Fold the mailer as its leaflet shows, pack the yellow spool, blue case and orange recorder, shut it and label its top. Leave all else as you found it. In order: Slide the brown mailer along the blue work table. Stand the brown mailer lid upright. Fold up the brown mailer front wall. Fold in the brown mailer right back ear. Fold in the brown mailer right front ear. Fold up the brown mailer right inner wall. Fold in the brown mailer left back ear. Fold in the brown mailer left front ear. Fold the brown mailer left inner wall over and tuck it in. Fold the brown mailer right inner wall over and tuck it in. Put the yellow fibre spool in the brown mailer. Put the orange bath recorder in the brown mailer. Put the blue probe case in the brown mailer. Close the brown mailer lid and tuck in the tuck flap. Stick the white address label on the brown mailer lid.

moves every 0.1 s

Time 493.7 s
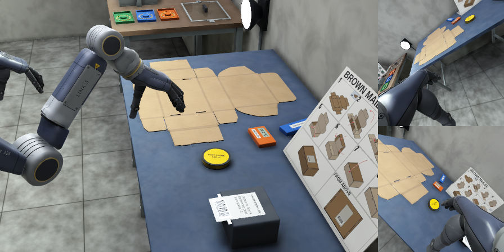C533 R479653496500600500591500541096t515488623i521606624m504606625r487607622l472604602e415656448 L372673553500600500409500458096t515512623i521394624m504394625r487393622l472396602e340681498

R499499499 L499499499
B500502499
B502508497
B503515495
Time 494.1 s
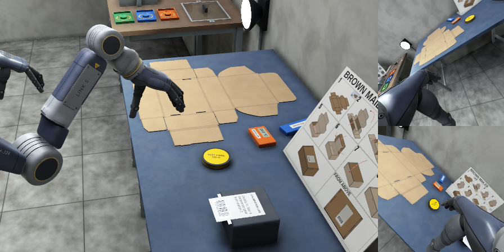C533 R479652496500600500591500541096t515488623i521606624m504606625r487607622l472604602e415656449 L372673554500600500409500459096t515512623i521394624m504394625r487393622l472396602e340681499

B505523492
L499501502 B506531489
B508538487
B509544485
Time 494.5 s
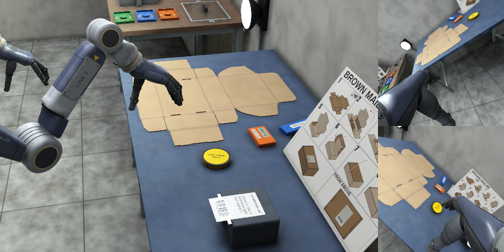C533 R477653506500600500593500538096t515488623i521606624m504606625r487607622l472604602e412656459 L373673567500600500407500462096t515512623i521394624m504394625r487393622l472396602e339681512

B510549483
B511554481
B513558480
B514561478
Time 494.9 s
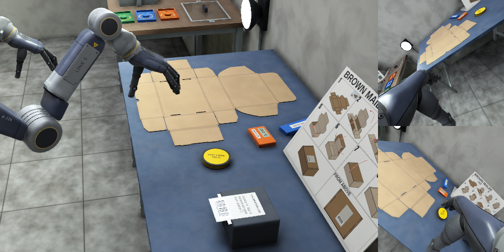C533 R475652523500600500595500532096t515488623i521606624m504606625r487607622l472604602e408656479 L375673589500600500405500468096t515512623i521394624m504394625r487393622l472396602e338681535

R500500500 B514563477
B514565477
B514566477
B514566477
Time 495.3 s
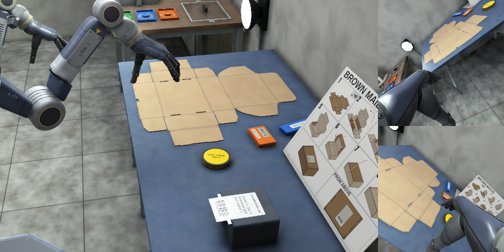C533 R475653542500600500597500525096t515488623i521606624m504606625r487607622l472604602e405656502 L379673616500600500403500474096t515512623i521394624m504394625r487393622l472396602e338681564

B514564477
B513562478
B513559479
B512556481
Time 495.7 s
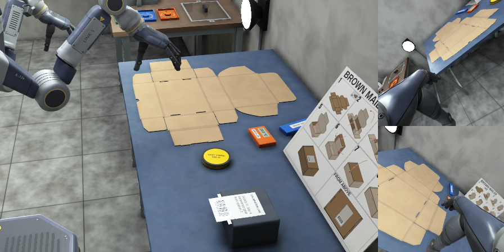C533 R476653560500600500598500519096t515488623i521606624m504606625r487607622l472604602e403656525 L385673640500600500402500481096t515512623i521394624m504394625r487393622l472396602e341681591

B511551482
B509545484
L499499498 B508539486
B507533489
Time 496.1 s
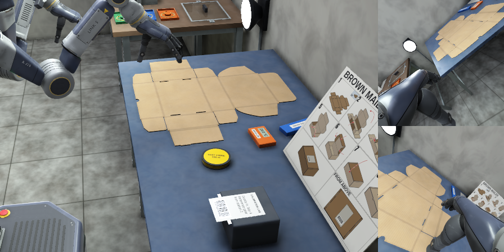C533 R477653573500600500599500514096t515488623i521606624m504606625r487607622l472604602e403656543 L390673657500600500401500485096t515512623i521394624m504394625r487393622l472396602e344681611

B506526491
B504518493
B502511496
hold
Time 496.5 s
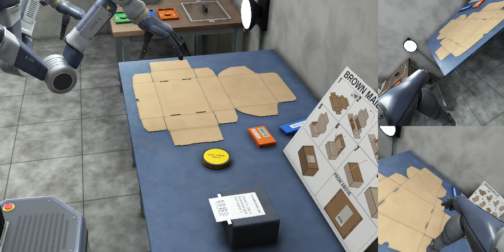C533 R478653577500600500599500513096t515488623i521606624m504606625r487607622l472604602e403656550 L393673663500600500401500487096t515512623i521394624m504394625r487393622l472396602e346681620

hold
hold
hold
hold
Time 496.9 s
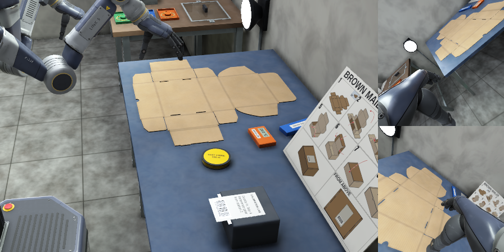C533 R478653577500600500599500513096t515488623i521606624m504606625r487607622l472604602e403656550 L392673662500600500401500487096t515512623i521394624m504394625r487393622l472396602e346681620

hold
hold
hold
hold
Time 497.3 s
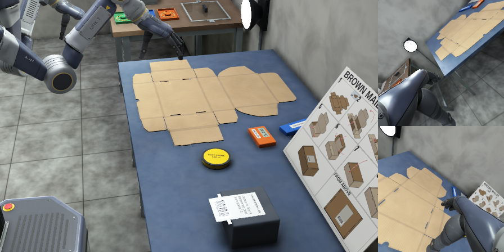C533 R478653577500600500599500513096t515488623i521606624m504606625r487607622l472604602e403656550 L392673663500600500401500487096t515512623i521394624m504394625r487393622l472396602e346681620

R499503499e500503500 L499503499e500503500
R499511499e500511500 L499510499e500511500
R499518499e500518500 L499518499e500518500
R499521499e501521500 L499521499e500521500
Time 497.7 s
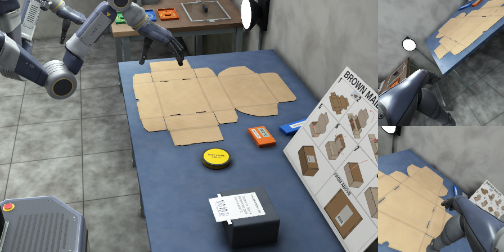C533 R478659577500600500599500513096t515488623i521606624m504606625r487607622l472604602e403661550 L392679663500600500401500487096t515512623i521394624m504394625r487393622l472396602e345685619

R499519499e501520500 L499519499e502521502
R499513499e502514501 L499513499e502516503
hold
hold
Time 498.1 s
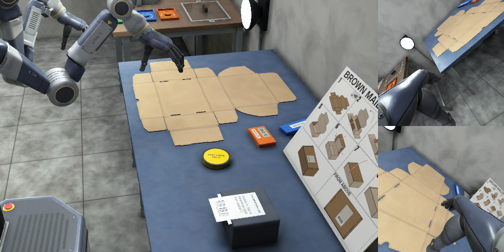C533 R478663577500600500599500513096t515488623i521606624m504606625r487607622l472604602e403667550 L392684663500600500401500487096t515512623i521394624m504394625r487393622l472396602e346692620

hold
hold
hold
Lt501500500i500499500
Lt524485503i501491496m500495499r500499500
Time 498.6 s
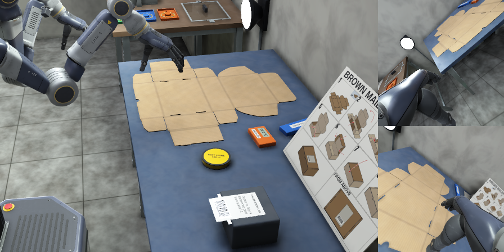C533 R478663577500600500599500513096t515488623i521606624m504606625r487607622l472604602e403667550 L392684663500600500401500487096t516511623i521394624m504394625r487393622l472396602e346691620

Lt552455494i502480490m500483497r499490497l499497498
Lt557426475i505465476m500470490r498479491l496495496
Lt528412457i505469475m500463481r496475486l491488490
Lt492428458i503483484m500473482r496475482l489482483
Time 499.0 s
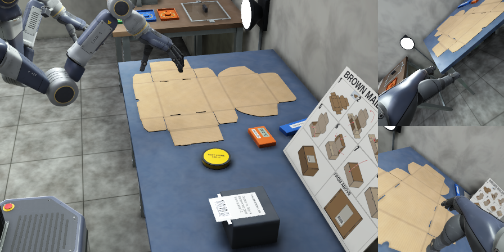C533 R478663577500600500599500513096t515488623i521606624m504606625r487607622l472604602e403667550 L392684663500600500401500487053t579426591i526359600m504356611r484369610l466389598e345691620

Lr497485487
Lt484483491i500499498m501494494r499490490l496493492
Lt493495498l499497496
Rt502501500i500501500 Lt494497500
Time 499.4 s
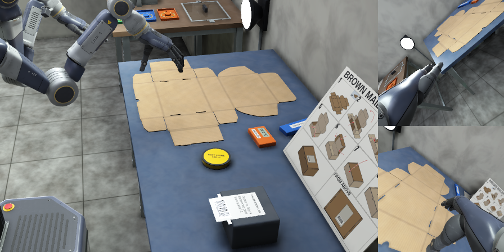C533 R478663577500600500599500513096t515488623i521606624m504606625r487607622l472604602e403667550 L392684663500600500401500487032t559398576i526357597m505346602r483355598l461380588e346691620

Rt524515503i501509496m500505499r500501500 Lt496497499
Rt552545494i502520490m500517497r499510496l499503498
Rt557573475i505535476m500530490r498521491l496505496
Rt528587457i505531475m500537481r496525487l491512490
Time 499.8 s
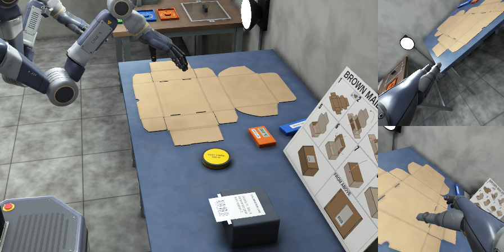C533 R478663577500600500599500513073t577544609i525633608m504631619r486623615l470606601e403667550 L392684663500600500401500487030t555396575i526357597m505346602r483355597l461379588e345691620

Rt492572459i503517484m501527482r496525482l489518483
hold
Rt483517491i500501498m500506494r499510490l496507491
Rt489507497m500503497l499503496
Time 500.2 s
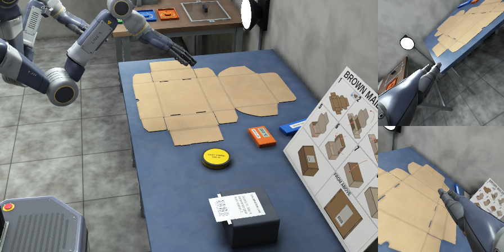C533 R478663577500600500599500513032t560601576i526643598m504653603r483644599l461621588e403667550 L392684663500600500401500487030t555396575i526357597m505346602r483355597l461379588e345691620

hold
L502500500
Rt499501499 L508500502499501499500
L515501503498503498500
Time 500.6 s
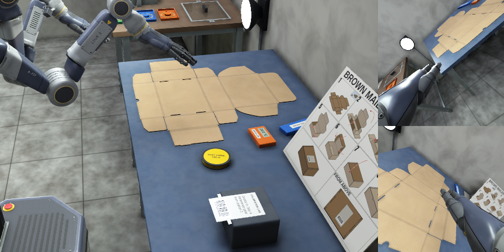C533 R478663577500600500599500513030t555604575i526643597m504654602r483645598l461621588e403667550 L395684663501600499401501488030t555396575i526357597m505346602r483355597l461379588e346691621

L522502504497504498500
L529502505496504498500
L536502505496505498500
L543502503496506499500
